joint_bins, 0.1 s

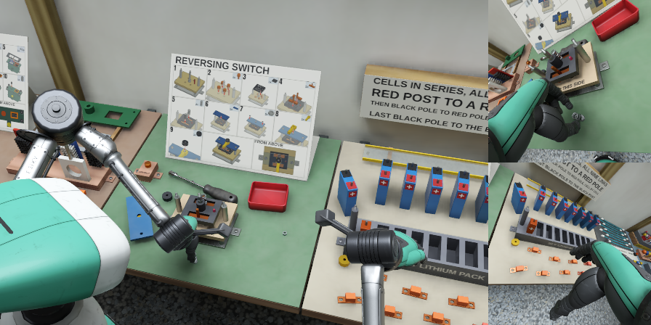R joints 74 66 -40 109 -113 89 -147, 535 -309 1069, 0 0 -100, 100 0 0, 96, tips 15 -12 123, 21 106 124, 4 106 125, -13 107 122, -28 104 102. L joints 127 27 -125 128 76 -87 144, 409 115 893, -1 0 -100, -68 -73 1, 13, tips 15 -27 125, 15 -67 125, 7 -43 74, -9 -40 66, -21 -39 59. Torso joints 224. Base. Camera -41 -550 1926, 50 52 -69, 68 -73 -5

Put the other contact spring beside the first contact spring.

128 128 128 128 128 128 128 255 128 128 128 128 128 128 128 128 128 128 128 128 128 128 128 134 136 130 129 128 130 114 34 128 128 128 128 128 128 128 128 128 128 128 128 128 128 128 128 128 128 128
